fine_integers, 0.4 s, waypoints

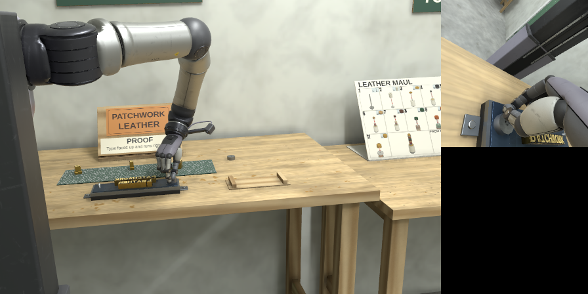R 358 -322 35, -7 4 -100, -84 53 8, 0, tips 19 44 98, 13 50 105, 6 38 53, -9 36 49. Base. Camera -750 -312 435, 95 -12 -28, -14 -99 -3
35819,-32154,3526,15006,-27100,-1102,0,1923,4391,9793,1320,5033,10528,585,3793,5325,-873,3560,4856,0,0,0

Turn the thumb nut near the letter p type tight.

36514,-32266,4321,15060,-27123,-1053,2467,1071,1004,10492,1220,6033,10528,516,3664,6033,-873,3360,5456,-14,5,1
